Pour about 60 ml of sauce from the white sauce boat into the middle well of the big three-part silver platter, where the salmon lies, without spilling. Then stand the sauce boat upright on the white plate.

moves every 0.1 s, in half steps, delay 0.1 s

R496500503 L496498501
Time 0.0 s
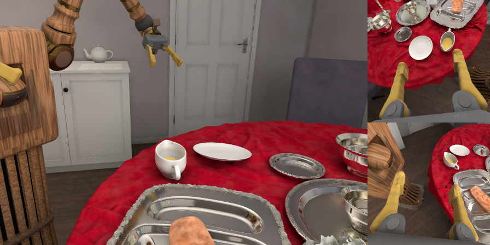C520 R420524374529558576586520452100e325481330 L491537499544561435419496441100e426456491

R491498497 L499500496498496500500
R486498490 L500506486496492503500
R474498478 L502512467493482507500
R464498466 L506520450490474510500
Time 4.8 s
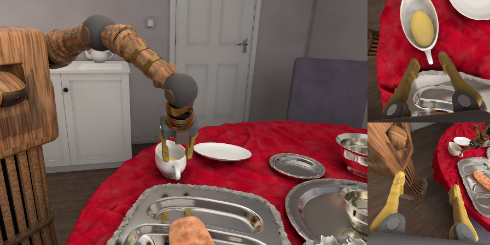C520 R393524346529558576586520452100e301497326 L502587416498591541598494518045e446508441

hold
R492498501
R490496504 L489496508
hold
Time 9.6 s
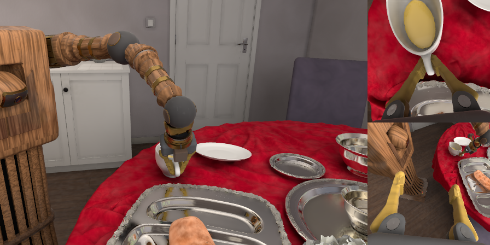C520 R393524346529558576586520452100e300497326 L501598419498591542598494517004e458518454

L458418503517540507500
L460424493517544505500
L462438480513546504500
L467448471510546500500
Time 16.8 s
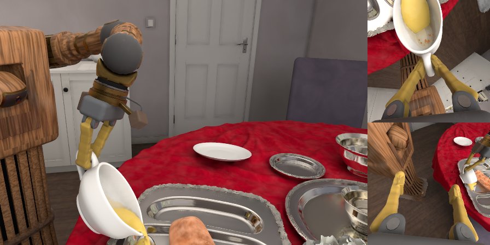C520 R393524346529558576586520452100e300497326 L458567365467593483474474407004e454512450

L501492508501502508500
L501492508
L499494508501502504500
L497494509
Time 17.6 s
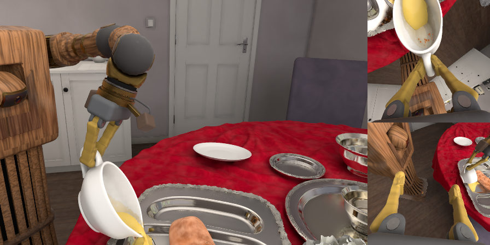C520 R393524346529558576586520452100e300497326 L460566365461591485474474407004e452514447

hold
hold
hold
L495498509
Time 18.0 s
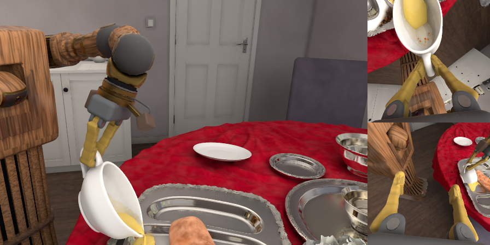C520 R393524346529558576586520452100e300497326 L460566365461591485474474407004e452514447

hold
hold
hold
hold
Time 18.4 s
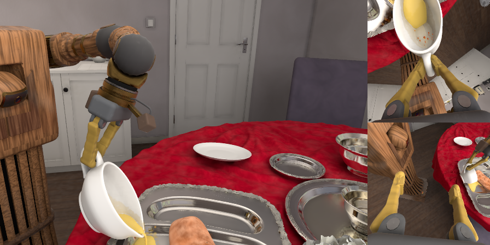C520 R393524346529558576586520452100e300497326 L460567365461591485474474407004e452514447

hold
hold
hold
hold
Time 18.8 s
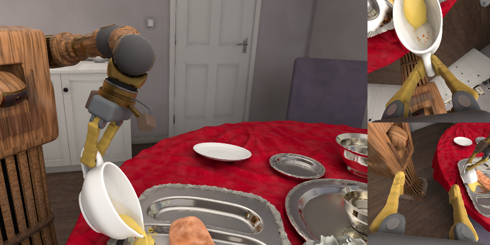C520 R393524346529558576586520452100e300497326 L460567365461591485474474407004e452514447

hold
hold
hold
hold
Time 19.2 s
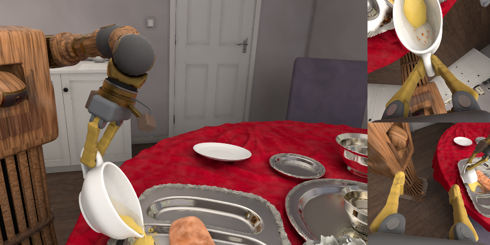C520 R393524346529558576586520452100e300497326 L460567365461591485474474407004e452514447

hold
hold
hold
hold
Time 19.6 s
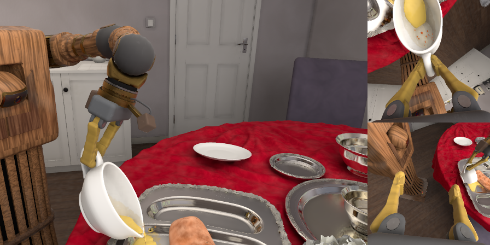C520 R393524346529558576586520452100e300497326 L460567365461591485474474407004e452514447

hold
hold
hold
hold
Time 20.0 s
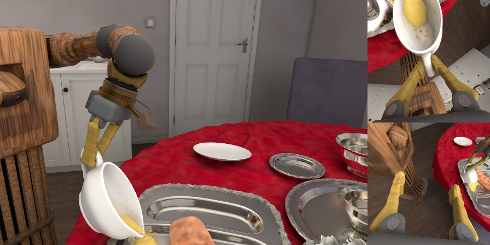C520 R393524346529558576586520452100e300497326 L460567365461591485474474407004e452514447

hold
hold
hold
hold
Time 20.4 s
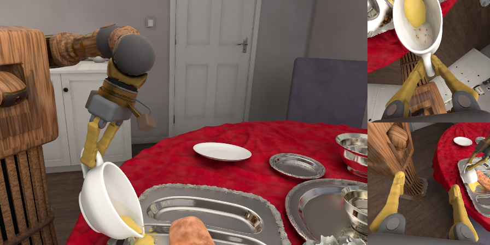C520 R393524346529558576586520452100e300497326 L460567365461591485474474407004e452514447

hold
hold
hold
hold
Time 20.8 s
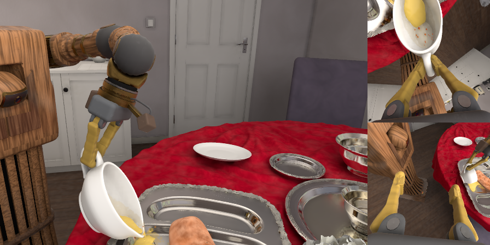C520 R393524346529558576586520452100e300497326 L460567365461591485474474407004e452514447

hold
hold
hold
hold
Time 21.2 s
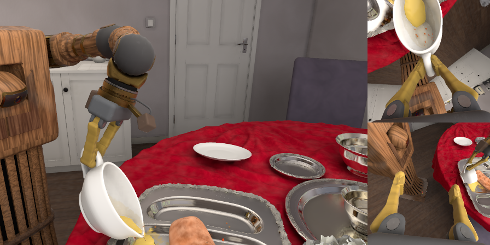C520 R393524346529558576586520452100e300497326 L460567365461591485474474407004e452514447

hold
hold
hold
hold
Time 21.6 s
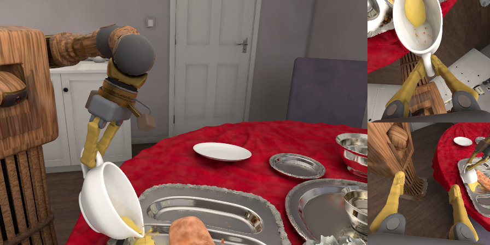C520 R393524346529558576586520452100e300497326 L460567365461591485474474407004e452514447

hold
hold
hold
L489498506497498492500
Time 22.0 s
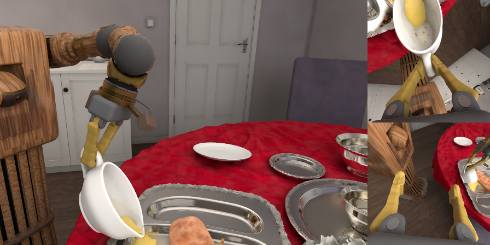C520 R393524346529558576586520452100e300497326 L460567365461591485474474407004e452514447

L480502503496496487500
L472504501494492475500
L463506498492490467500e506486511
L457504495491486459500e499472506
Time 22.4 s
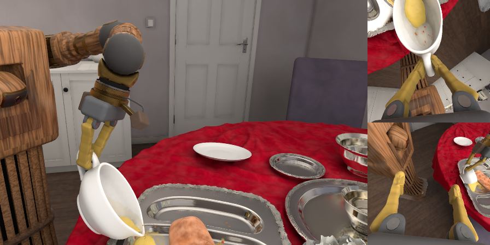C520 R393524346529558576586520452100e300497326 L458568365469593483474474407004e454512449

L454500492493484457500
L467496496496480456500
L485490505499476458500
L522492533504470463500
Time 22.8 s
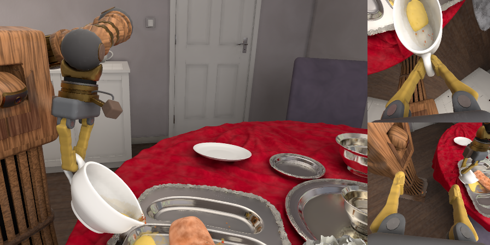C520 R393524346529558576586520452100e300498326 L452568364493597479477477405004e453504452

L557494561505464469500
L588498586508460474500e516484534
R494498503 L604498600508458478500
L611500605509458480500
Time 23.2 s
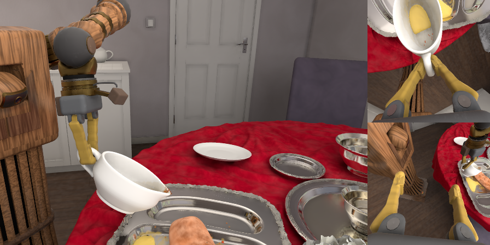C520 R393524346529558576586520452100e300498326 L461568372512598482492483402004e451495456

L612500609509458482500
L612502611509460482500e527508540
L609502613509460482500e527512538
L605504616509462482500
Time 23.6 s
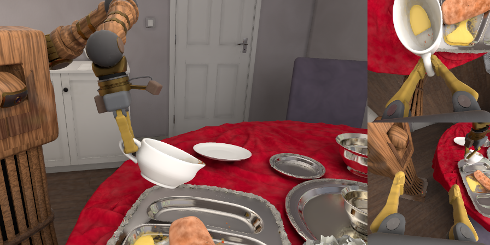C520 R393524346529558576586520452100e300498326 L479569388524597491513487402004e455491465

L600508619509462482500
L594510622509464482500
L590512624509464484500e522520535
L585514627509466484500e523524537
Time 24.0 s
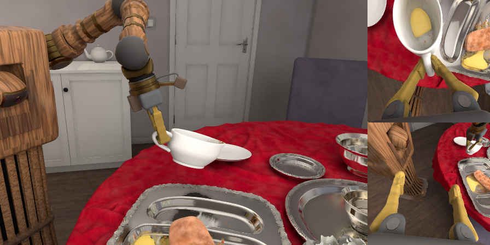C520 R393524346529558576586520452100e300497326 L495571406533595501532490406004e458489475

L581516630509468484500e525528538
L576520633507470485500
L572522636508470486500
L570528636508472486500
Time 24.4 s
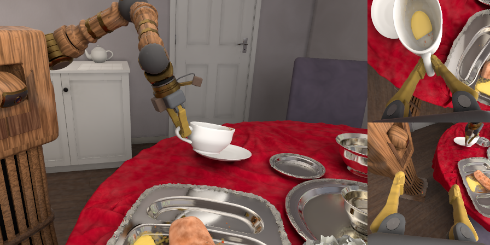C520 R393524346529558576586520452100e300497326 L509574425538592511547491412004e461490485

L567532632508474488500e522538531
L559540620508478488500e522544525
L551544605507482491500
L538542581505488491500
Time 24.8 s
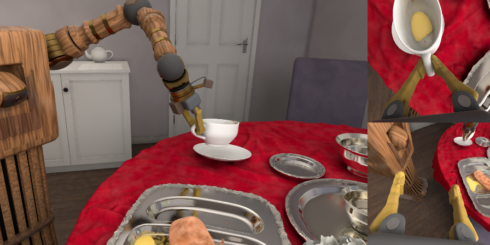C520 R393524346529558576586520452100e300498326 L519580445541589519558491419004e463492494

L526534558503492493500
L514520534
hold
hold
